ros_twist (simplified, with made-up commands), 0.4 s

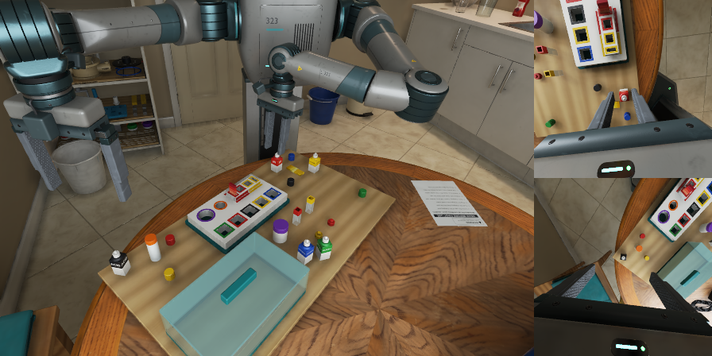R 647 -480 1014, 0 0 -100, 35 94 0, 128. L 329 -76 867, 6 -7 -100, -76 -65 0, 40. Camera 1129 -252 1382, -78 15 -61, 17 99 3

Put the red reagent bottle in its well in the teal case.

right_twist: {linear: {x: 0.000, y: 0.000, z: 0.000}, angular: {x: 0.00, y: 0.00, z: 0.00}}
right_gripper: {position: 0.128}
left_twist: {linear: {x: -0.004, y: 0.003, z: -0.003}, angular: {x: 0.02, y: 0.02, z: 0.00}}
left_gripper: {position: 0.040}
